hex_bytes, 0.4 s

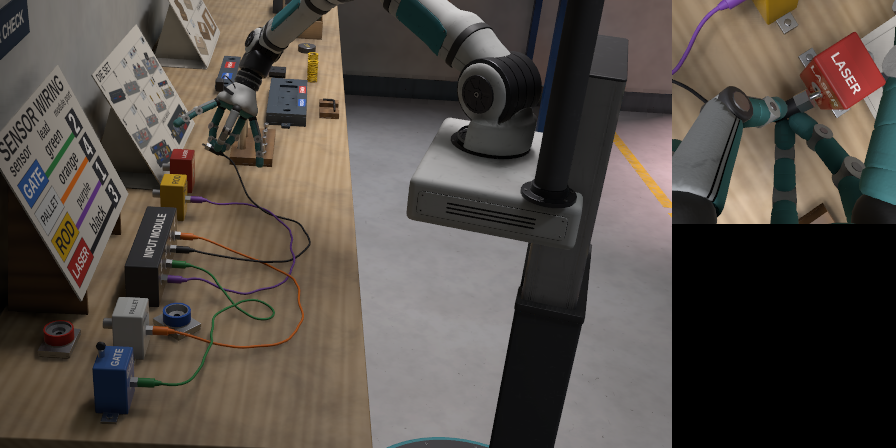R -213 795 1890, -36 81 -46, -18 42 89, 8, tips 0 -10 144, 103 -34 137, 6 11 146, -7 11 146, -98 -32 140. Base. Camera 902, 3 46 89, 100 -7 0

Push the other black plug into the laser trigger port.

74B945A6E7D288686EFFF80082F7EA7C78188217E57DA7D981A7E47DA81A7FE80F800800800
